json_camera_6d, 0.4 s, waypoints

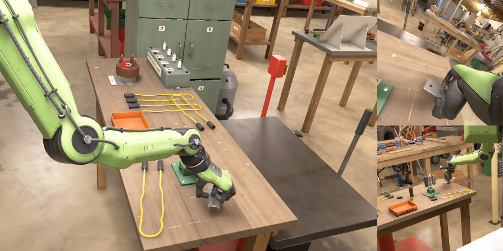R 69 208 999, -12 84 53, 99 13 3, 15, tips 17 26 107, 17 66 108, 7 45 63, -10 43 56. Base. Camera 705, 12 -86 -50
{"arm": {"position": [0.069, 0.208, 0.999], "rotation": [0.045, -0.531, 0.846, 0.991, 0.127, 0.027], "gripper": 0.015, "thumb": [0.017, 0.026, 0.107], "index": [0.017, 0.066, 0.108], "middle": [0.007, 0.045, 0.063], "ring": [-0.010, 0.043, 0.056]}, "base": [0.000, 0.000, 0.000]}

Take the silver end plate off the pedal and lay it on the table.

{"arm": {"position": [0.061, 0.242, 1.014], "rotation": [-0.018, -0.543, 0.839, 0.993, 0.091, 0.080], "gripper": 0.000, "thumb": [0.017, 0.029, 0.106], "index": [0.018, 0.060, 0.106], "middle": [0.006, 0.045, 0.062], "ring": [-0.010, 0.043, 0.056]}, "base": [0.000, 0.000, 0.000]}
